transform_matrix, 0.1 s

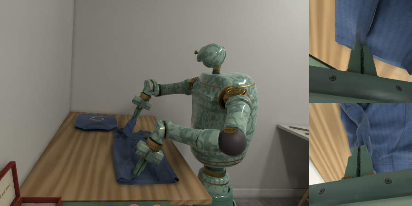R 463 -200 952, 37 0 -93, -93 0 -37, 3. L 493 271 844, 43 -1 -90, -90 0 -43, 3. Base. Camera 643 1172 1319, -20 -96 -19, -98 18 11
right matrix: -0.003 -0.929 0.369 0.463 -1.000 0.002 -0.004 -0.200 0.003 -0.369 -0.929 0.952; gripper: 0.003
left matrix: -0.007 -0.904 0.427 0.493 -1.000 0.004 -0.007 0.271 0.005 -0.427 -0.904 0.844; gripper: 0.003
base: 0.000 0.000 0.000

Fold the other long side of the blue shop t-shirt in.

right matrix: -0.003 -0.930 0.368 0.494 -1.000 0.002 -0.004 -0.200 0.003 -0.368 -0.930 0.978; gripper: 0.000
left matrix: -0.008 -0.904 0.427 0.493 -1.000 0.005 -0.008 0.271 0.005 -0.427 -0.904 0.844; gripper: 0.001
